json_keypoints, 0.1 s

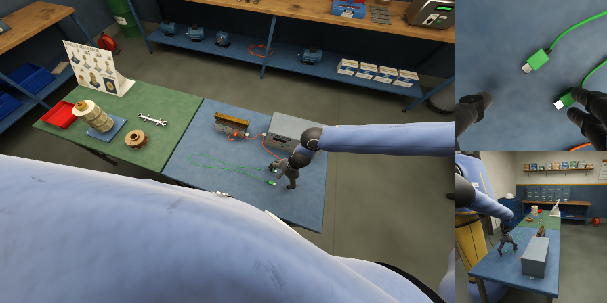R 475 -125 35, 0 0 -100, 53 85 0, 105, tips 0 -64 177, 15 64 178, -15 62 178. Base. Camera 113 23 864, 40 21 -89, 45 -89 0
{"arm": {"points": [475.3, -125.3, 155.2, 442.1, -177.9, 35.0, 508.5, -72.0, 35.3], "thumb": [0.0, -64.4, 177.0], "index": [15.2, 63.8, 178.0], "middle": [-15.2, 62.5, 177.8]}, "base": [0.0, 0.0, 0.000]}

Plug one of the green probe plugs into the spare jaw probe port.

{"arm": {"points": [475.9, -124.3, 163.5, 442.4, -177.7, 43.7, 509.1, -71.3, 43.4], "thumb": [0.0, -64.5, 176.9], "index": [15.2, 64.6, 178.0], "middle": [-15.2, 62.7, 177.7]}}
